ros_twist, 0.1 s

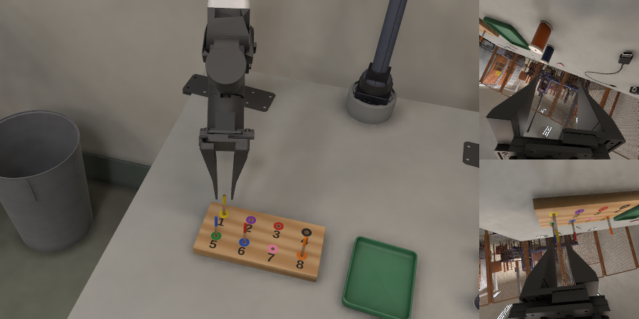R 398 -177 923, 74 27 -62, -35 94 0, 22. L 290 328 955, 79 -29 -54, 19 96 -22, 75. Camera 903 18 1539, -67 -23 -71, -35 94 3

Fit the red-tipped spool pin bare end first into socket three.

right_twist: {linear: {x: 0.039, y: 0.050, z: 0.092}, angular: {x: 0.02, y: -0.09, z: 0.09}}
right_gripper: {position: 0.022}
left_twist: {linear: {x: 0.000, y: 0.000, z: 0.000}, angular: {x: 0.00, y: 0.00, z: 0.00}}
left_gripper: {position: 0.075}
